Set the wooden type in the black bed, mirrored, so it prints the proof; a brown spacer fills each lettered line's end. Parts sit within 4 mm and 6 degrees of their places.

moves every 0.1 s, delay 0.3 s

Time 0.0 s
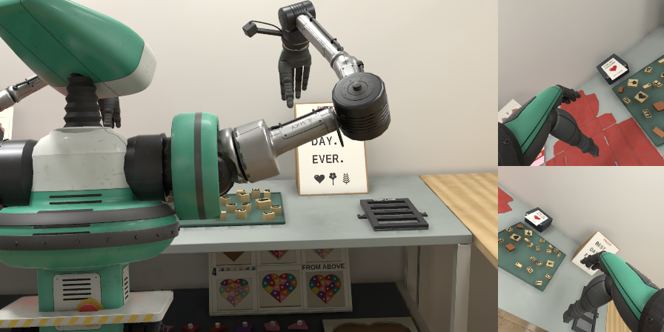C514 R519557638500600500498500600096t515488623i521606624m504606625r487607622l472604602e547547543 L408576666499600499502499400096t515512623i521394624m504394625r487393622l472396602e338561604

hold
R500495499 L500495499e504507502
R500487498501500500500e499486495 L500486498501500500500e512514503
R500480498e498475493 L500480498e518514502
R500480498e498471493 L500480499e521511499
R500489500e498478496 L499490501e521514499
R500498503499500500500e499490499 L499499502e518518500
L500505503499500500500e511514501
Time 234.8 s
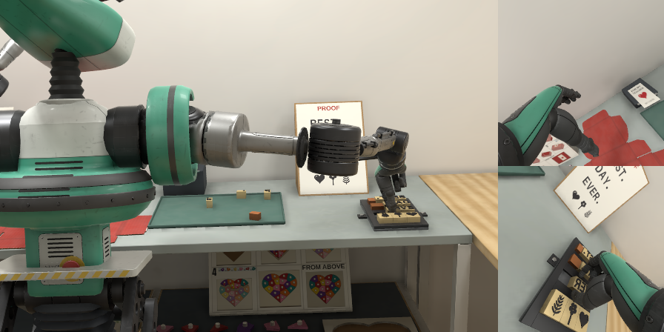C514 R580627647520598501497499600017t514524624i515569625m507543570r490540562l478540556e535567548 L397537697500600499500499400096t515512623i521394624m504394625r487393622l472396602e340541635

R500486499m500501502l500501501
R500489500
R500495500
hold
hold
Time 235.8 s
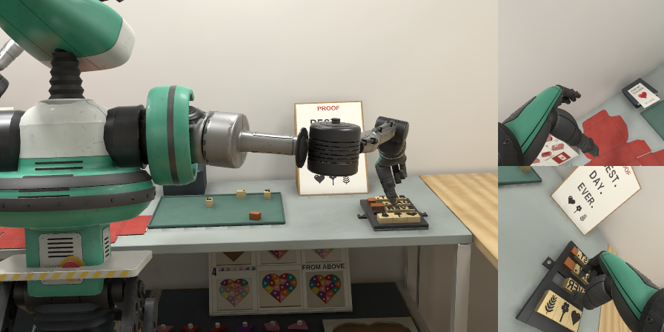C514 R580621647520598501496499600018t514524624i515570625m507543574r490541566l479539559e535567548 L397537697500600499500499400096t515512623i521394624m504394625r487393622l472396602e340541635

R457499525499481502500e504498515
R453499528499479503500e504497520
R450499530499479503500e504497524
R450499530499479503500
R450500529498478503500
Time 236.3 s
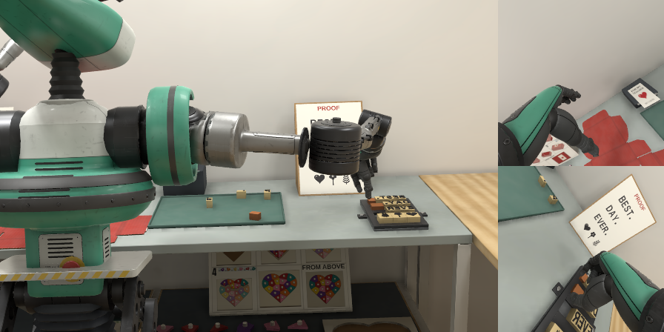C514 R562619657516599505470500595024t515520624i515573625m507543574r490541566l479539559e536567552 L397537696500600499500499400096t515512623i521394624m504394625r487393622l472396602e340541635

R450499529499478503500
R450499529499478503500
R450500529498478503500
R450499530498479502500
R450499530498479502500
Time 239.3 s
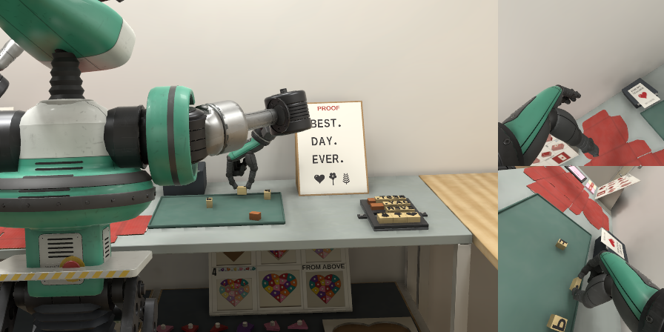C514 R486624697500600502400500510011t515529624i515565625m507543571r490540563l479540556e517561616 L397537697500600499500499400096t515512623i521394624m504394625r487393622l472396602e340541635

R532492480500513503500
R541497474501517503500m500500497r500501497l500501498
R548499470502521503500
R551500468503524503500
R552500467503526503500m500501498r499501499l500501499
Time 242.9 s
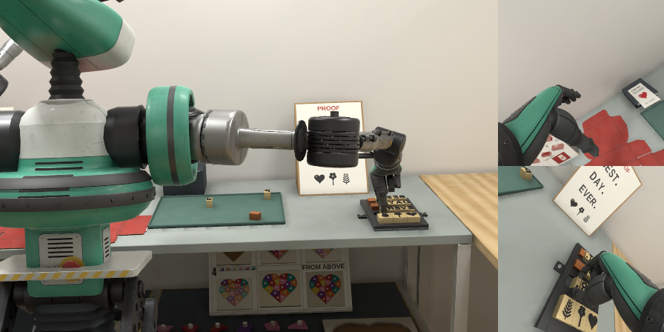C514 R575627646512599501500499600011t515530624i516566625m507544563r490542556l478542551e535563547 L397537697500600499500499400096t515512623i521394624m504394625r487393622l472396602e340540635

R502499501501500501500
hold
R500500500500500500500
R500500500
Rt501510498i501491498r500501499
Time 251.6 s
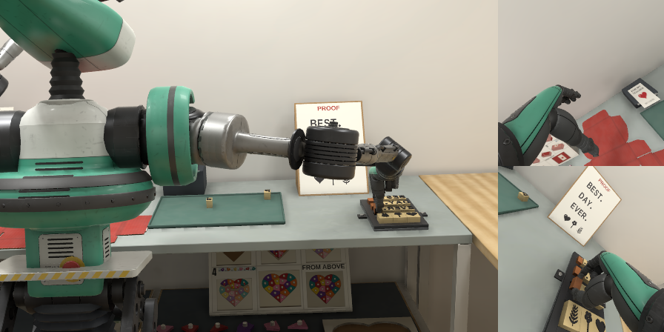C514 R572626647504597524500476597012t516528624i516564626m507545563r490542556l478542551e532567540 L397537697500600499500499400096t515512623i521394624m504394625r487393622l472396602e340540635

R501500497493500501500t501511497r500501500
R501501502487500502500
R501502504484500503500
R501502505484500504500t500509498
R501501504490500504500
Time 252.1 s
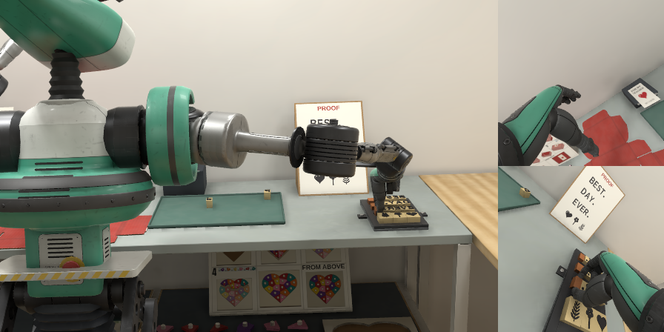C514 R573627646503598518500482598011t516529624i516565626m507545563r490543556l478542551e533566541 L396537696500600499500499400096t515512623i521394624m504394625r487393622l472396602e340540635

R500500502496500503500
R500500501
R500500501
hold
Rt501510498i501489497
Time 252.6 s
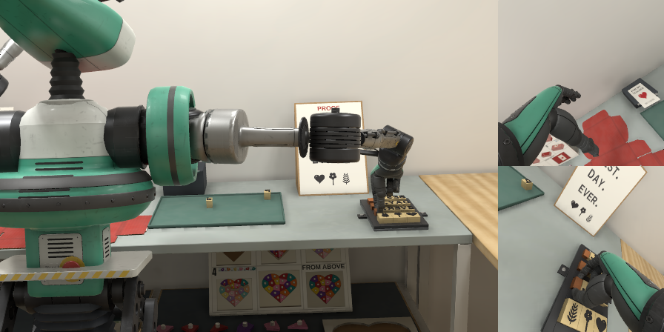C514 R573628647497600499501501600012t515528624i516564626m507545563r490543556l478542550e536563551 L397537697500600499500499400096t515512623i521394624m504394625r487393622l472396602e340541635

hold
hold
R500500500t501505499i501495499
Rt500501500i501500500
Rt500499500i500501500
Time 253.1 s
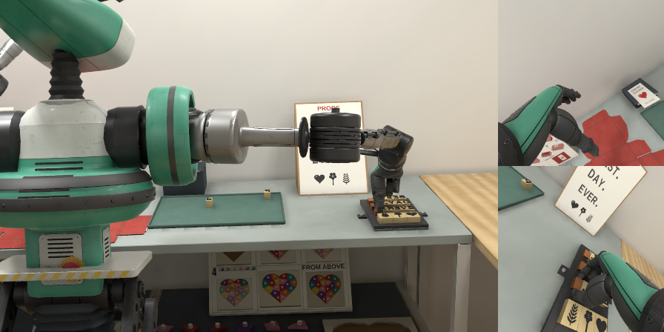C514 R573628647497600499501501600012t515528625i515564626m507545563r490543556l478542550e536563551 L397537697500600499500499400096t515512623i521394624m504394625r487393622l472396602e340540635

Rt500499500i500502500
R500499501t500498500i500502500
Rt500498500i500503500
R500498501t500496500i500505500m500499504r500499504l500499503
R500497500i499504500m500500506
R500494500t500499500m500500506r500498507l501498505
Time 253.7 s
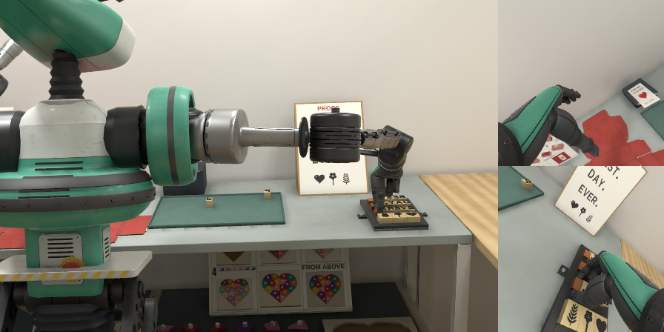C514 R573628647497600500501501600016t515525625i516566626m507545563r490543556l478542550e536563552 L397537697500600499500499400096t515512623i521394624m504394625r487393622l472396602e340540635

R499490499t500501500m500500506l501499503
R499486499m500499504r500501503l501498503
R500485500m500499504r500500502l501499503
R500490500m500500502r500500502
hold
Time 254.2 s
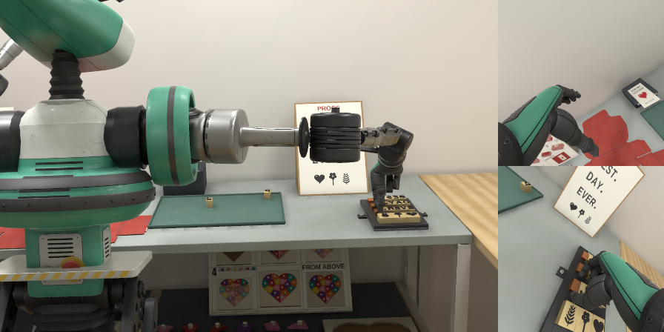C514 R572626647497600500501501600021t515522625i515571626m507545570r490541563l478540556e536562551 L397537697500600499500499400096t515512623i521394624m504394625r487393622l472396602e340540635

Rr500499501l500500501
hold
R499499501t500498500i500501500
R493493503t500497500i500503500
R485485505
R476475508e498501492
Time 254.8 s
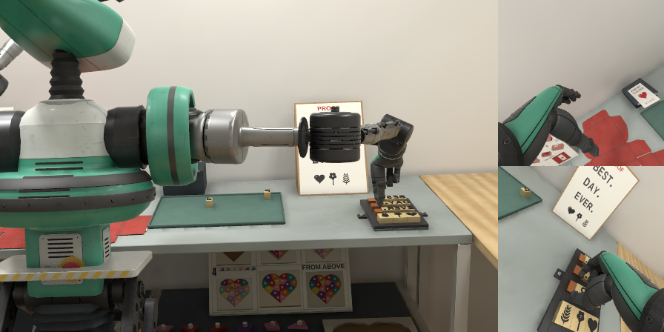C514 R573622647498600499501501600020t515523625i515571626m507544574r490540566l479539559e536562550 L397537697500600499500499400096t515512623i521394624m504394625r487393622l472396602e340540635

R469467512
R462464515501499500500
R456468516500499500500
R454479517
R454492517500500499500
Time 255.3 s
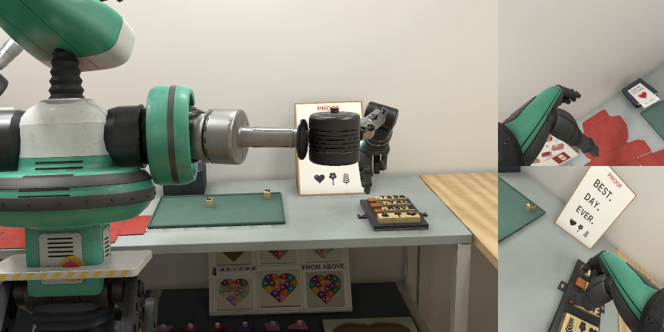C514 R563612651498600500501500600024t515520625i515574626m507544574r490540566l479539559e535562548 L397537696500600499500499400096t515512623i521394624m504394625r487393622l472396602e340540635

R457499516
R461500514
R468500512
R475500509
R483499506
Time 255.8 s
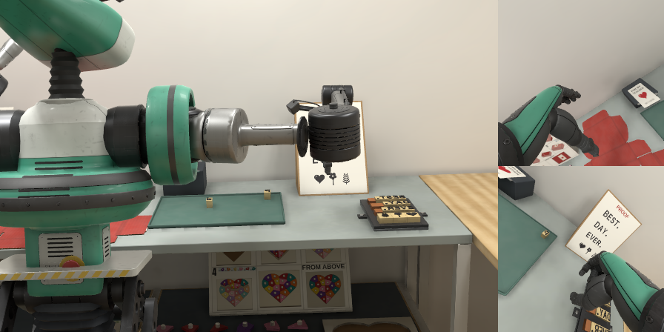C514 R540603659500600500501500600024t515520625i515574626m507544574r490540566l479539559e535560550 L397537697500600499500499400096t515512623i521394624m504394625r487393622l472396602e340540635

R490499503
hold
hold
R500500500
hold
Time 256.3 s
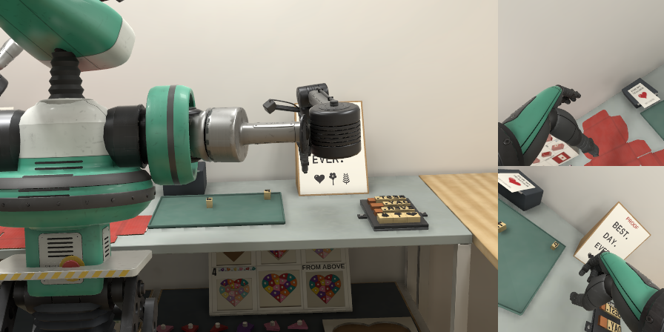C514 R528603663500600500501500600024t515520625i515574626m507544574r490540566l479539559e536559553 L397537697500600499500499400096t515512623i521394624m504394625r487393622l472396602e340540635

hold
hold
hold
hold
hold
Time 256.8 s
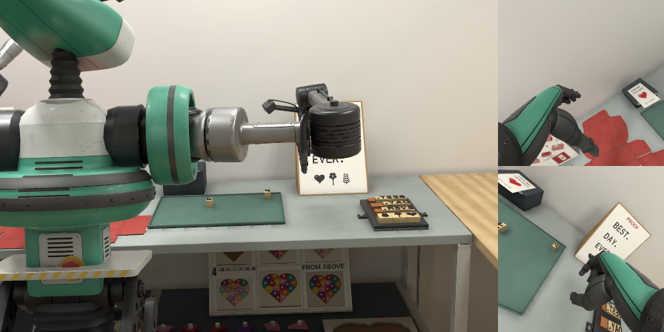C514 R527603663500600500501500600024t515520625i515574626m507544574r490540566l479539559e536559554 L397537697500600499500499400096t515512623i521394624m504394625r487393622l472396602e340540635

hold
hold
hold
hold
hold
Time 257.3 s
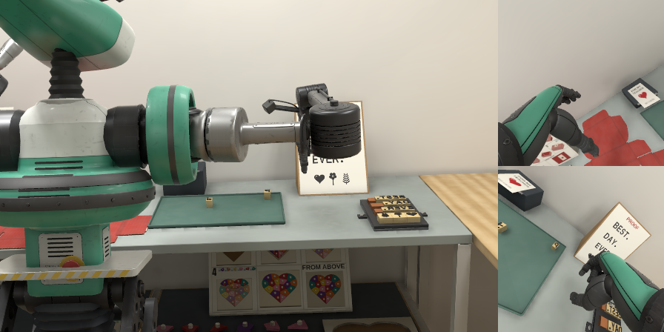C514 R527603663500600500500500600024t515520625i515574626m507544574r490540566l479539559e536559554 L397537697500600499500499400096t515512623i521394624m504394625r487393622l472396602e340540635

done
